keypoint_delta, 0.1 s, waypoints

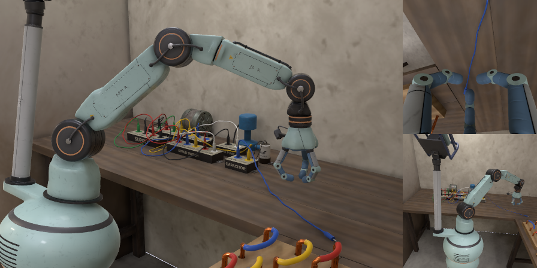R 262 455 1179, 2 100 -8, 100 -2 2, 28, tips 0 -22 133, 19 11 133, -19 11 133. Base. Camera 560, 0 26 96, 100 1 0

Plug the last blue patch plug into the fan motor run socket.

R520512431504501519503496474t500500500i500500500m500500500 B500500500
